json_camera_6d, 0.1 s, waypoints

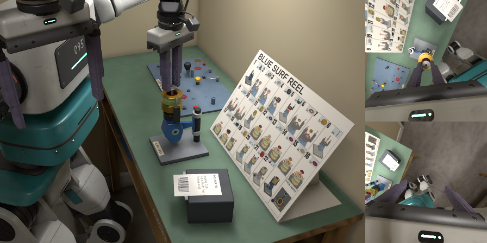R -204 -28 660, -1 82 57, -78 35 -52, 128. L -32 -104 1089, -1 83 56, -67 41 -62, 28. Base. Camera 757, 1 -83 -56
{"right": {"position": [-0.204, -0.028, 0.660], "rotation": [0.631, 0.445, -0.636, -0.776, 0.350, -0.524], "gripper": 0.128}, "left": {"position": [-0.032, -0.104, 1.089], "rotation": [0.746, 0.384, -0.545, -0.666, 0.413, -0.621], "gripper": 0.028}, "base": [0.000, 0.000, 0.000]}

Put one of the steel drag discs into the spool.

{"right": {"position": [-0.203, -0.028, 0.661], "rotation": [0.633, 0.444, -0.634, -0.774, 0.349, -0.528], "gripper": 0.128}, "left": {"position": [-0.030, -0.103, 1.088], "rotation": [0.736, 0.389, -0.554, -0.677, 0.409, -0.612], "gripper": 0.000}, "base": [0.000, 0.000, 0.000]}
